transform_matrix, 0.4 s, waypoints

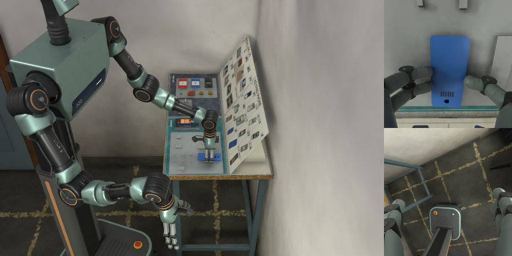R 565 -249 1113, 21 21 -96, 3 -98 -21, 126, tips 0 -75 146, 12 74 147, -12 74 147. L 474 355 830, 0 0 -100, -28 96 0, 41, tips 0 30 130, 12 -28 131, -12 -28 131. Base. Camera 895 -1012 2269, -26 70 -66, 94 34 -1
right matrix: 0.978 0.034 0.207 0.565 -0.010 -0.978 0.209 -0.249 0.209 -0.206 -0.956 1.113; gripper: 0.126; thumb: 0.000 -0.075 0.146; index: 0.012 0.074 0.147; middle: -0.012 0.074 0.147
left matrix: -0.959 -0.284 0.003 0.474 -0.284 0.959 -0.003 0.355 -0.002 -0.004 -1.000 0.830; gripper: 0.041; thumb: 0.000 0.030 0.130; index: 0.012 -0.028 0.131; middle: -0.012 -0.028 0.131
base: 0.000 0.000 0.000

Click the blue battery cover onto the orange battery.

right matrix: 0.978 0.034 0.208 0.566 -0.010 -0.978 0.209 -0.249 0.210 -0.206 -0.956 1.113
left matrix: -0.959 -0.284 0.002 0.473 -0.284 0.959 -0.003 0.356 -0.001 -0.003 -1.000 0.836; gripper: 0.026; thumb: 0.000 0.028 0.129; index: 0.012 -0.026 0.130; middle: -0.012 -0.026 0.130
